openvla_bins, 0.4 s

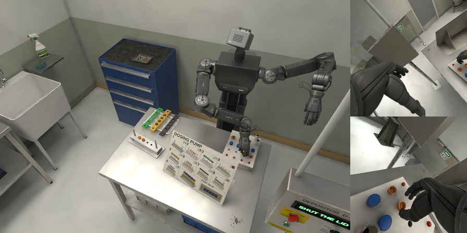R 442 226 1437, 5 68 73, -9 73 -68, 32, tips 12 17 104, 20 62 105, 5 61 105, -9 34 55, -18 33 50. L 688 1 1189, 5 69 72, 34 -69 64, 81, tips 13 10 103, 18 -89 104, 3 -90 105, -11 -90 102, -24 -88 86. Base. Camera 2197, -5 -69 -72

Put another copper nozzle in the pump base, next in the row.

127 129 130 128 128 128 100 128 128 128 128 128 128 128 128 128 128 128 128 128 128 128 128 128 128 128 128 128 255 128 128 128 128 128 128 128 128 128 128 128 128 128 128 128 128 128 128
